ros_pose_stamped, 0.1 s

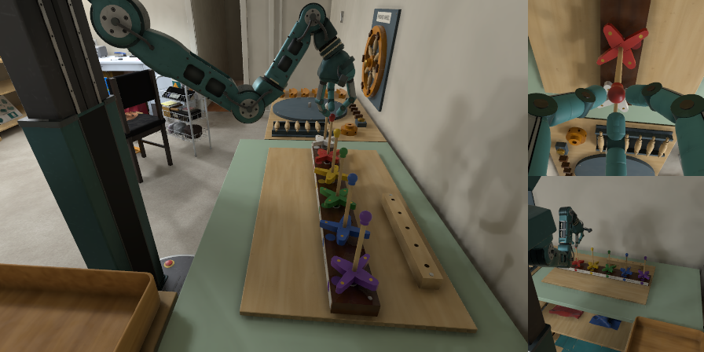R 583 133 217, 5 16 -99, -91 42 2, 22, tips 0 -19 152, 17 10 152, -17 10 152. Base. Camera 476 -694 476, -10 85 -51, 99 11 -1
pose: {position: {x: 0.5828, y: 0.1329, z: 0.2168}, orientation: {x: -0.535, y: 0.840, z: 0.053, w: 0.064}}
gripper: {position: 0.0217}
thumb: {thumb_x: 0.0000, thumb_y: -0.0192, thumb_z: 0.1521}
index: {index_x: 0.0166, index_y: 0.0096, index_z: 0.1525}
middle: {middle_x: -0.0165, middle_y: 0.0095, middle_z: 0.1520}
base: {forward: 0.0000, left: 0.0000, turn_left: 0.000}

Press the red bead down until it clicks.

pose: {position: {x: 0.5832, y: 0.1349, z: 0.2199}, orientation: {x: -0.537, y: 0.843, z: 0.006, w: 0.007}}
thumb: {thumb_x: 0.0000, thumb_y: -0.0191, thumb_z: 0.1521}
index: {index_x: 0.0168, index_y: 0.0096, index_z: 0.1525}
middle: {middle_x: -0.0167, middle_y: 0.0095, middle_z: 0.1520}
